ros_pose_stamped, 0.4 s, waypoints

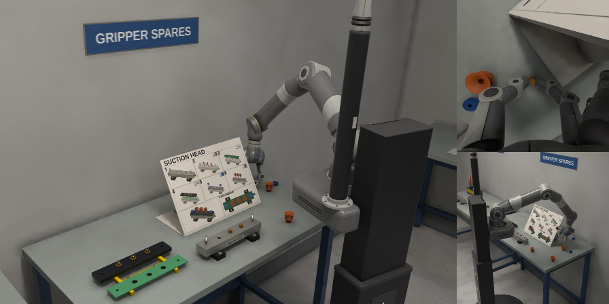R 659 13 885, -11 17 -98, 45 89 10, 10, tips 0 -19 176, 30 124 158, 0 15 178, -30 124 158. Base. Camera -958 1033 1799, 81 -46 -37, -48 -88 3
pose: {position: {x: 0.6595, y: 0.0130, z: 0.8849}, orientation: {x: -0.225, y: -0.969, z: -0.069, w: 0.074}}
gripper: {position: 0.0101}
thumb: {thumb_x: 0.0000, thumb_y: -0.0186, thumb_z: 0.1763}
index: {index_x: 0.0303, index_y: 0.1239, index_z: 0.1575}
middle: {middle_x: 0.0000, middle_y: 0.0148, middle_z: 0.1782}
ring: {ring_x: -0.0303, ring_y: 0.1238, ring_z: 0.1575}
base: {forward: 0.0000, left: 0.0000, turn_left: 0.000}

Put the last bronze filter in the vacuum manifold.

pose: {position: {x: 0.6618, y: -0.0465, z: 0.9349}, orientation: {x: -0.162, y: -0.982, z: -0.064, w: 0.079}}
gripper: {position: 0.0000}
thumb: {thumb_x: 0.0000, thumb_y: -0.0097, thumb_z: 0.1724}
index: {index_x: 0.0303, index_y: 0.1111, index_z: 0.1674}
middle: {middle_x: 0.0000, middle_y: -0.0009, middle_z: 0.1717}
ring: {ring_x: -0.0303, ring_y: 0.1111, ring_z: 0.1674}
